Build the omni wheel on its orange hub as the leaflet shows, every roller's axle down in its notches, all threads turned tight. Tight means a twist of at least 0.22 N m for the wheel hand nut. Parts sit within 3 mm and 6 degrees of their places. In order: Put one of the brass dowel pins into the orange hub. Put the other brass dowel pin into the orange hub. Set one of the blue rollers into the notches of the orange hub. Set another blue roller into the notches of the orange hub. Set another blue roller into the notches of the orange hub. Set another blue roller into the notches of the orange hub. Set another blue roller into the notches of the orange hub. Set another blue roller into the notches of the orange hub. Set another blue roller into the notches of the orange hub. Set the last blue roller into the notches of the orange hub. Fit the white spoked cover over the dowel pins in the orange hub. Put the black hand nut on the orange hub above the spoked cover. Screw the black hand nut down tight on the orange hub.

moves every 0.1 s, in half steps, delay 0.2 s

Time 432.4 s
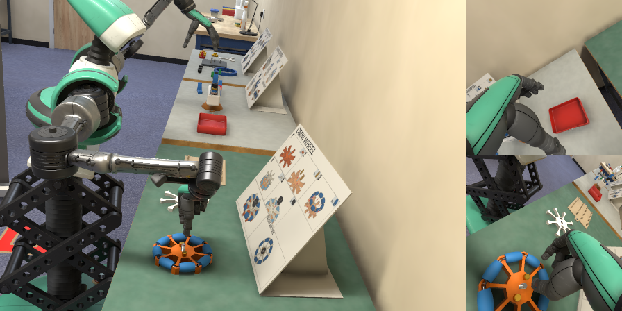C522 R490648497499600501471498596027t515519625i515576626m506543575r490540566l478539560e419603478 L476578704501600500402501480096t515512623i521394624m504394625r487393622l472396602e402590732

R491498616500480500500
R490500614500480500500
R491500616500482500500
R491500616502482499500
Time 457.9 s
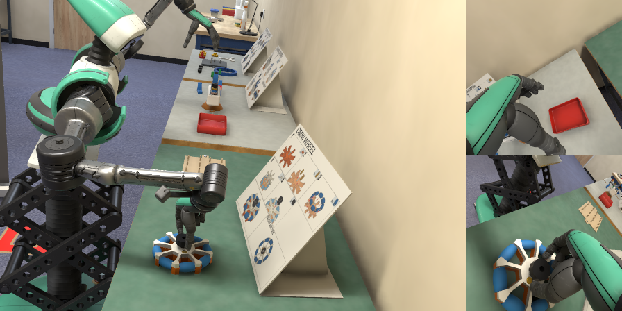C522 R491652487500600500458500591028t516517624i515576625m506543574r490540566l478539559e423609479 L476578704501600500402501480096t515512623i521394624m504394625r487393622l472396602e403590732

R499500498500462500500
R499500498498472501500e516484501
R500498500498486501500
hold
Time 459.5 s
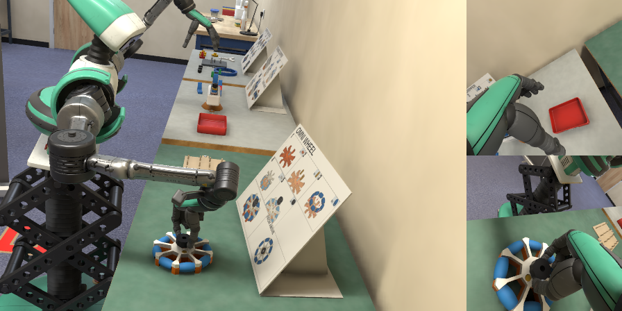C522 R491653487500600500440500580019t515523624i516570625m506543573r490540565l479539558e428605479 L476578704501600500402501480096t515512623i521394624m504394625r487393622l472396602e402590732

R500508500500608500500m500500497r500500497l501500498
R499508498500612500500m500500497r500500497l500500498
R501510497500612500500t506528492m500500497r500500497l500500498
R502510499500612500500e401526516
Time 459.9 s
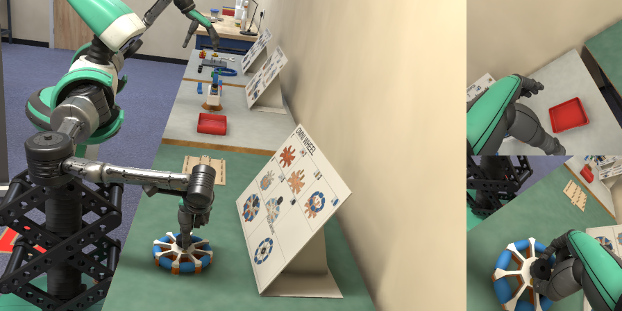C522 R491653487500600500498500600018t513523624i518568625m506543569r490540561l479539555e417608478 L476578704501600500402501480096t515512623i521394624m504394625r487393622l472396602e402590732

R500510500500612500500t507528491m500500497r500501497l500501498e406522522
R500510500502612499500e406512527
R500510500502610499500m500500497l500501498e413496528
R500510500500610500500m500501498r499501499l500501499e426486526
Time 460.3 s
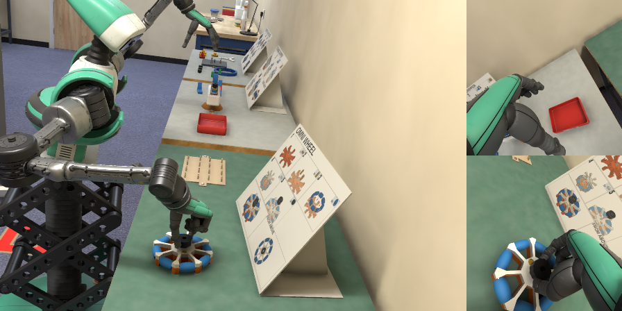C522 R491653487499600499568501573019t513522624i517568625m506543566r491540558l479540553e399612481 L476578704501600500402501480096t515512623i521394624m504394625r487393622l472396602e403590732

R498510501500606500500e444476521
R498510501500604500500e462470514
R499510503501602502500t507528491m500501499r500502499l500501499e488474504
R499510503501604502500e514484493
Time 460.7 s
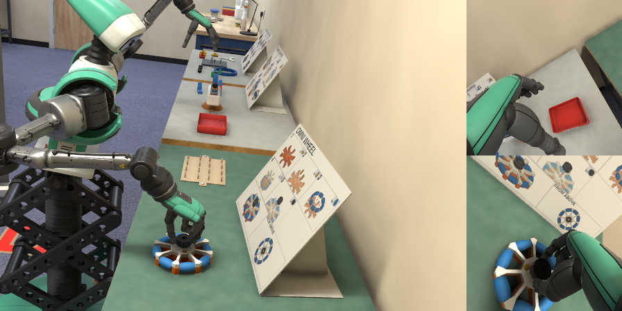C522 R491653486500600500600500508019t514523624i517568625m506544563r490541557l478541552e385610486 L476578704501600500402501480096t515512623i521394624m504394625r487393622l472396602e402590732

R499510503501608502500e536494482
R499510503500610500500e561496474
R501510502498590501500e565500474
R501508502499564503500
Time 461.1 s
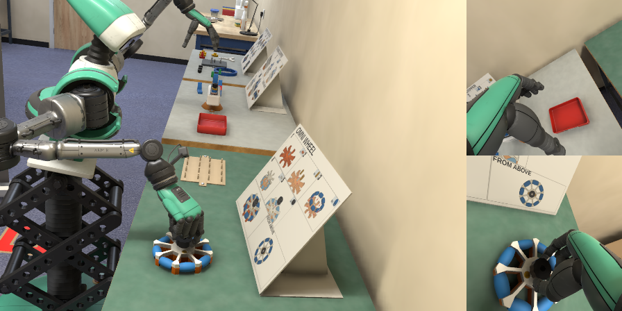C522 R491653486500600501580500440019t514523624i517569625m506545562r490543556l478542551e385606485 L476578704501600500402501480096t515512623i521394624m504394625r487393622l472396602e402590732

R501510502499544503500
R501510502501538502500t508528491i502474491
R501510502501536502500
R501510502501536502500
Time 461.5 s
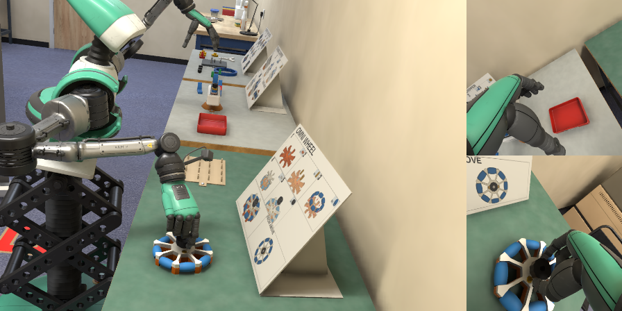C522 R491653486501600500548499412019t514523624i517569625m506545562r490543556l478542551e396606481 L476578704501600500402501480096t515512623i521394624m504394625r487393622l472396602e403590732

R501508502499528503500
hold
hold
hold
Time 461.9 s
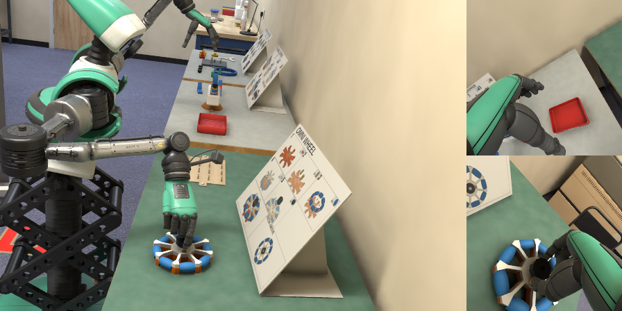C522 R491653487501600499528499404019t517523624i515569625m506545562r490543556l478542551e403605479 L476578704501600500402501480096t515512623i521394624m504394625r487393622l472396602e403590732

R503506501501496502500t502519495i502483495
R503502501501492502500t500504499i500496499
R503500501501480502500t500499500i500501500
R501498502500462500500t500499500i500501500
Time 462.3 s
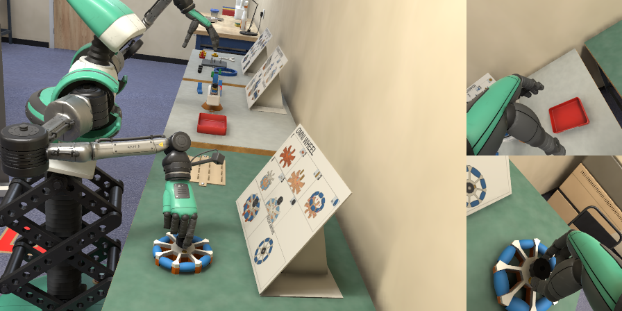C522 R491653487500600500529500404020t518523624i514569625m506545562r490543556l478542551e404605479 L476578704501600500402501480096t515512623i521394624m504394625r487393622l472396602e403590732

R501498502502434499500t500498500i501501500e430510517
R500496500502408499500t500498500i501501500
R498498501502394499500t499496500i500504500m500499503r500499502l500499501e415512531
R498498501501390497500t498497500i500504500m500499506r500497503l501497503
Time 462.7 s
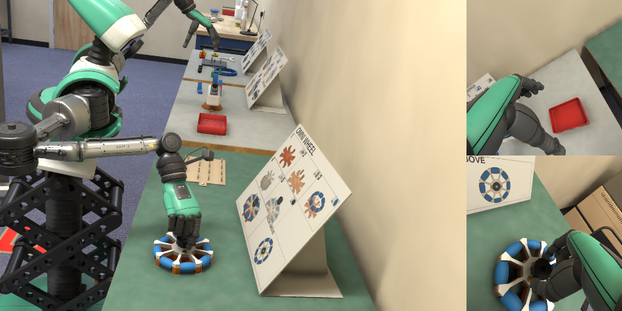C522 R492653487499600500559501419023t518520624i515572625m506545562r490543556l478542551e397605481 L476578704501600500402501480096t515512623i521394624m504394625r487393622l472396602e403590732

R500498500501394497500r500499505l500499504
R502498499501396497500m500500506r500499504l500499503
R502500499501398497500m500500506l501500505
R502498499501396497500t499500500r500500502
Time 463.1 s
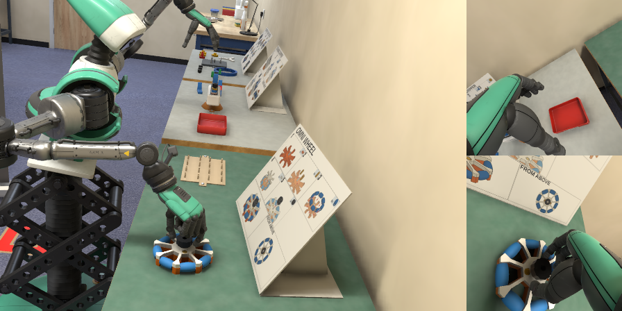C522 R491653487499600500598501479028t516517624i515576625m506544568r490541560l478540554e383606486 L476578704501600500402501480096t515512623i521394624m504394625r487393622l472396602e402590732

R502498499502394499500r500500502l501500504
R500500500504392498500m500500501r500500502l500500502e564522477
R500500500504390498500r500500502
R500498500502390499500r500500502
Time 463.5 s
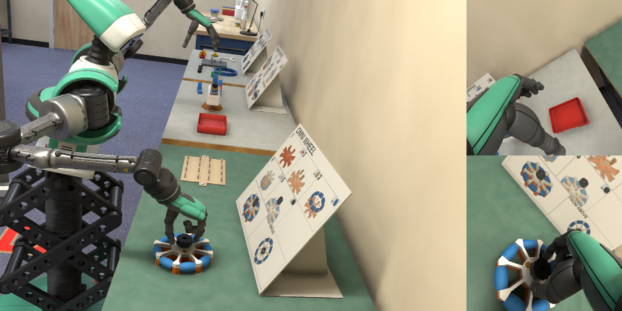C522 R491653487499600499587501549028t515517624i515576625m506544573r490541563l479539559e388607484 L476578704501600500402501480096t515512623i521394624m504394625r487393622l472396602e402590732

R500498500500390500500
R498500501500390500500r500499501
R498500501500390500500
R500500500499390503500r500500501
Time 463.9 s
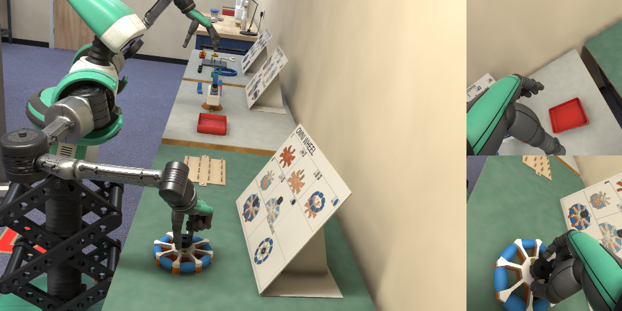C522 R491653487501600500530500595028t515517624i515576625m506544574r490541565l479539559e404608479 L476578704501600500402501480096t515512623i521394624m504394625r487393622l472396602e403590732

R500500500499388503500
R500500500499390503500
R500500500499420503500
R498500501499460503500
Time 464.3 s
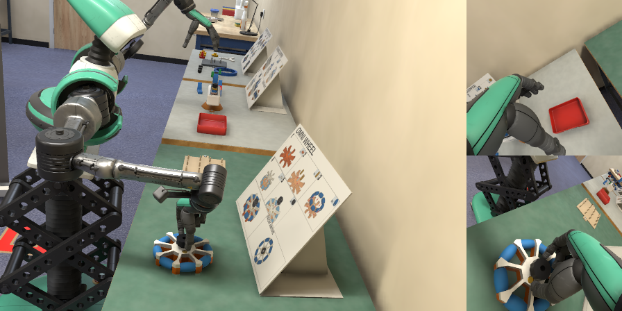C522 R491653487501600501456500590028t515517624i515576625m506544574r490540566l479539559e422604478 L476578704501600500402501480096t515512623i521394624m504394625r487393622l472396602e403590732

R497500499498490501500
hold
hold
R500498500t500503500i500497500
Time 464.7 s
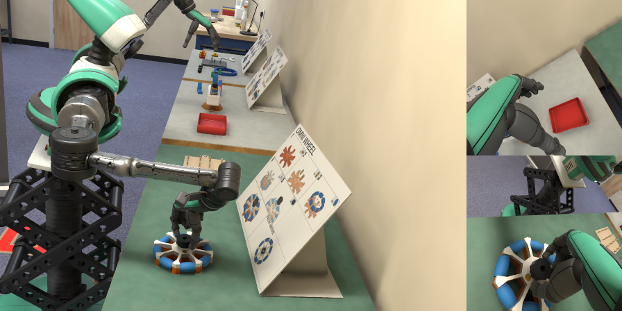C522 R491653487500600501434500575028t515517624i515576625m506544574r490540566l479539559e429603479 L476578704501600500402501480096t515512623i521394624m504394625r487393622l472396602e403590732

R500496500t500504500i500495500
Rt500504500
R502498499t500503500i500496500
R502502499498504501500t500503500i500496500
R500504500498508501500t500503500i500501500
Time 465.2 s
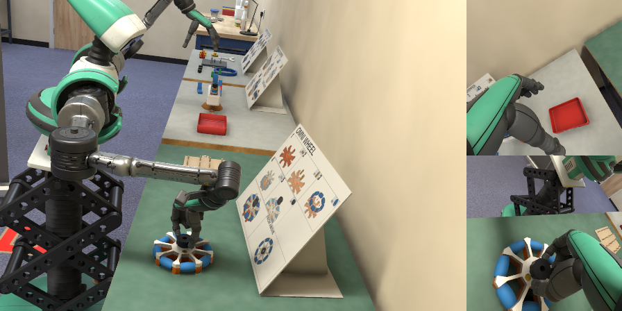C522 R491652487500600500434500575023t515520624i515572625m506544574r490540566l479539559e429603479 L476578704501600500402501480096t515512623i521394624m504394625r487393622l472396602e403590732

R500506500500520500500t500500501
R500508500500536500500t500508499i501489498m500500499r500500499l500500499
R500506500500566500500t501519495i502478494m500500497r500500497l500500497e457514495 Le501500502
R498504501500592500500t502527491i504471491l501500497
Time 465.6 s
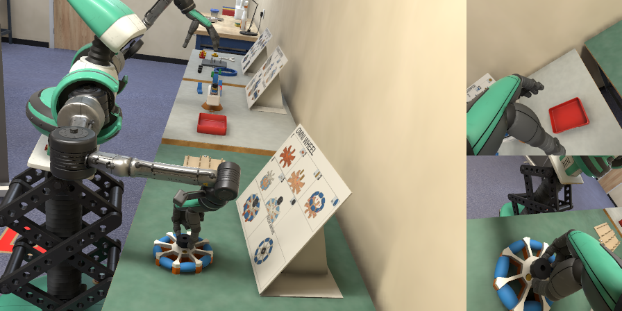C522 R491653487500600500439500579022t515522624i515573625m506544574r490540566l479539559e428603479 L476578704501600500402501480096t515512623i521394624m504394625r487393622l472396602e403590732

R500502500502606499500i504473491m500500497r500500497
R500504500500608500500t503528491i504473491m500500497r500500497l501501498
R500504500500610500500t504528491m500500497r500500497l500500498e399522508
R500504500499610498500m500500497r500500497l500500498
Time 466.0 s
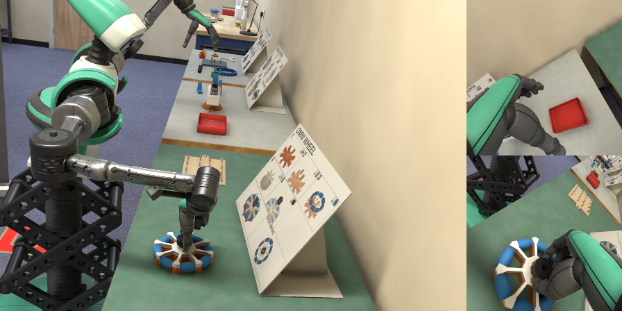C522 R491654487499600500490500600018t514524624i515569625m507544571r490540563l479539557e417606478 L476578704501600500402501480096t515512623i521394624m504394625r487393622l472396602e403590732

R500504500499610498500m500500497r500500497l500500498
R500504500500610500500e410504525
R500504500500610500500m500500497r500501497l500501498
R500504500500608500500
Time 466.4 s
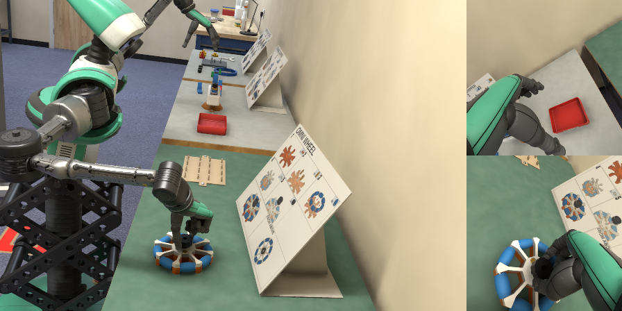C522 R491654487499600499561501579018t515524624i514569625m507544567r490540560l479540554e398609481 L476578704501600500402501480096t515512623i521394624m504394625r487393622l472396602e402590732

R500504500499604498500e445464521
R498504501499598498500m500501499r499501499l500501499
R498504501498598501500e487488504
R500504500499600503500
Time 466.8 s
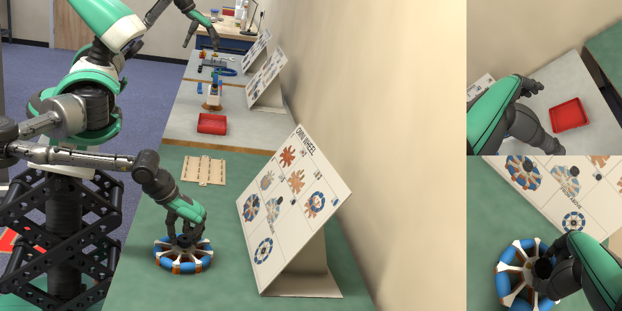C522 R491654487499600500599501517018t515524624i514569625m507544564r490541557l479541552e384604485 L476578704501600500402501480096t515512623i521394624m504394625r487393622l472396602e403590732

R500504500498606501500r500502499e532506484
R499504498498608501500
R499504498498592501500
R499504498498566501500
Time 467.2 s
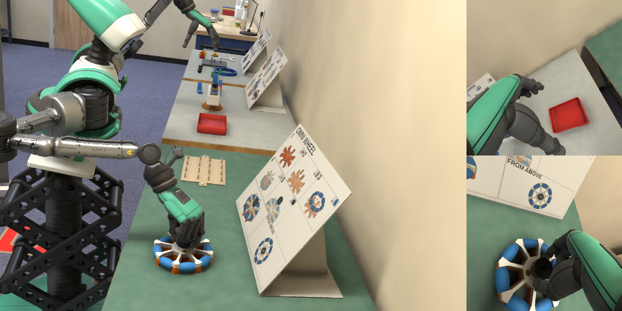C522 R491654487500600501587501450019t514524624i514570625m507545563r490542556l478542551e385602485 L476578704501600500402501480096t515512623i521394624m504394625r487393622l472396602e403590732

R499504498498546501500e545504487
R499504498499538503500
R499504498499536503500
R499504498499536503500
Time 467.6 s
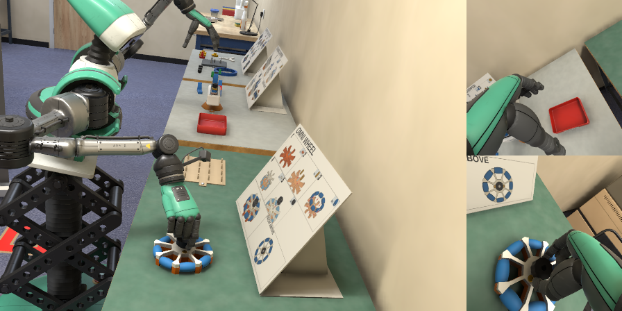C522 R491654487501600500552500415019t515524624i514570625m507545563r490543556l478542551e396602481 L476578704501600500402501480096t515512623i521394624m504394625r487393622l472396602e403590732

R499504498499528503500
hold
hold
Rt503526492i504474492
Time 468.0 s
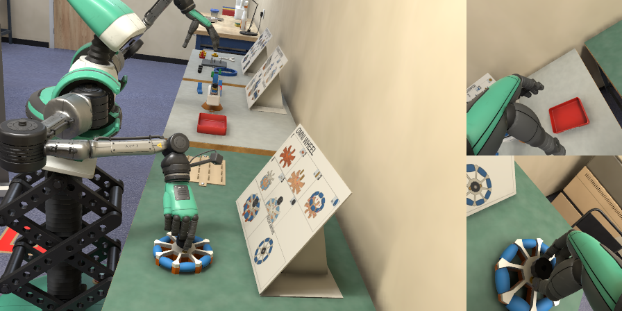C522 R491654487501600500531500405019t515524624i514570625m507545563r490543556l478542551e403603479 L476578704501600500402501480096t515512623i521394624m504394625r487393622l472396602e403590732

R499500498499496503500t501513497i502487497
R499496498499492503500t500499500i500500501
R500494500499480503500i500501500
R500492500500464500500t499499500i500502500
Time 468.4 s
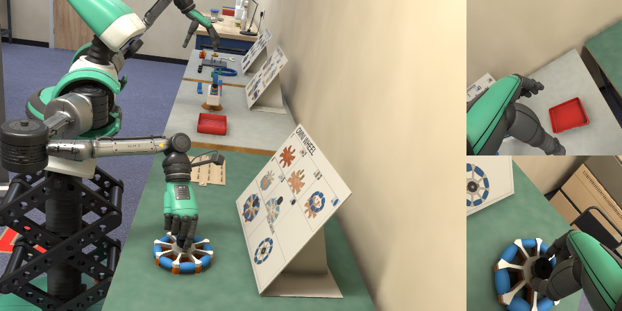C522 R491654487500600500531500405020t515523624i514570625m507545563r490543556l478542551e403602479 L476578704501600500402501480096t515512623i521394624m504394625r487393622l472396602e403590732

R500494500502434499500t499499499i500502499e433506518
R500496500502408499500t500498500i500503500
R500498500500394500500t500495500i500504500m500499504r500499502l500500502e414508529
R500498500501390497500t500496500m500498507r500498506l500499503
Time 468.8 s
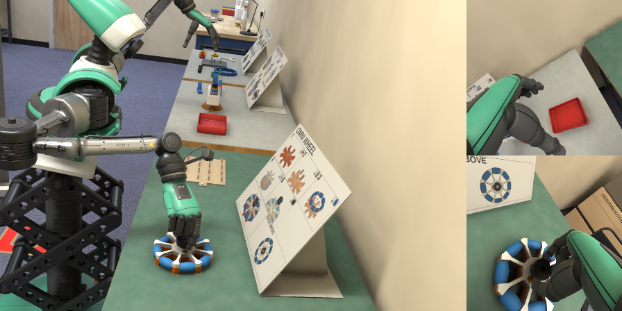C522 R491653487499600500560501420024t515520624i514573625m507545563r490543556l478542551e397602481 L476578704501600500402501480096t515512623i521394624m504394625r487393622l472396602e403590732

R500500500501392497500t500498500i501501500m500498508r500498504
R500500500501398497500m500500506r500497504l501498505e482486509
R502498499501400497500m500501504r500498504l500499503
R502498499502400499500l500500503
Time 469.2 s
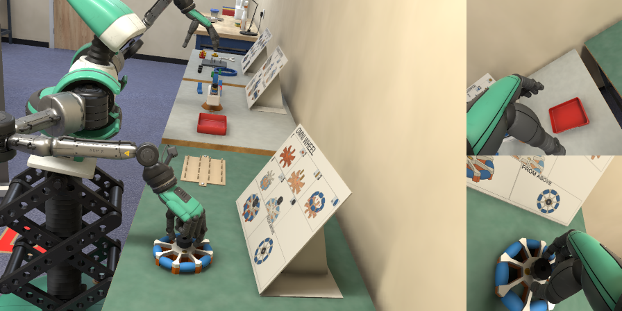C522 R491653487499600499598501481028t515517624i515576625m507543571r490541560l478541554e384602486 L476578704501600500402501480096t515512623i521394624m504394625r487393622l472396602e403590732

R502498499502398499500l500500502e547536481
R500498500502394499500r500500502
R501500502504390498500r500501501
R501500502502388499500r500501501l501500501
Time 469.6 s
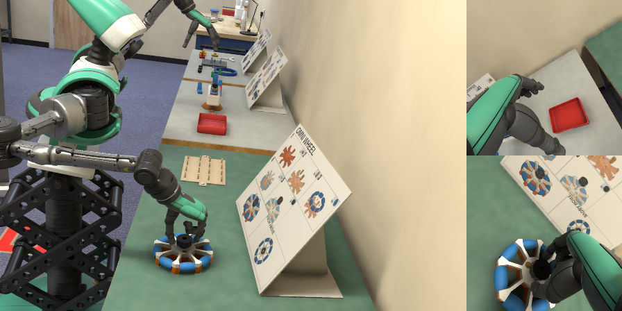C522 R491653487499600499588501548028t515517624i515576625m507544574r490539564l478540558e387604484 L476578704501600500402501480096t515512623i521394624m504394625r487393622l472396602e403590732

R501500502501390502500r500501501
R500498500501390502500l501499501
R500500500501390502500
R500500500501390502500
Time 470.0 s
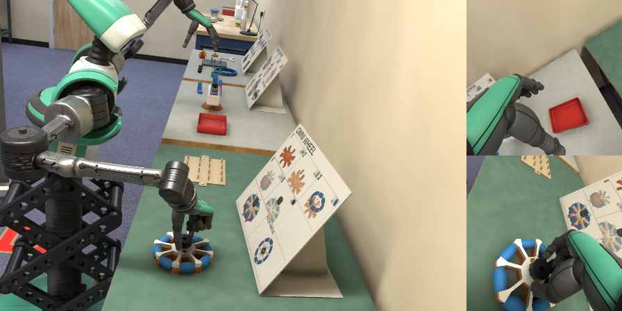C522 R492653487500600499531500595028t515517624i515576625m507544574r490540566l479540559e404606479 L476578704501600500402501480096t515512623i521394624m504394625r487393622l472396602e403590732

R498500501499390503500
R498500501498390501500
R500500500499416503500
R500500500499456503500
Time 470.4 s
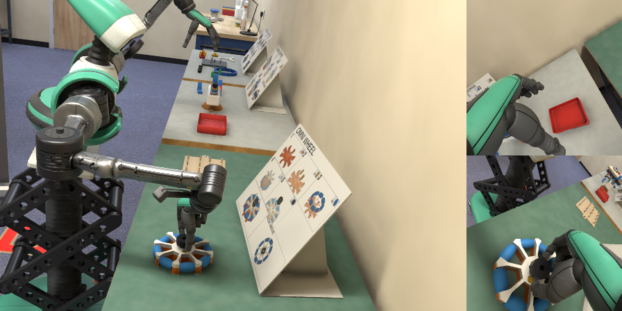C522 R491653487501600500458500591028t515517624i515576625m507544574r490540566l479539560e422604478 L476578704501600500402501480096t515512623i521394624m504394625r487393622l472396602e403590732

hold
hold
hold
R500498500t501503500i500497500
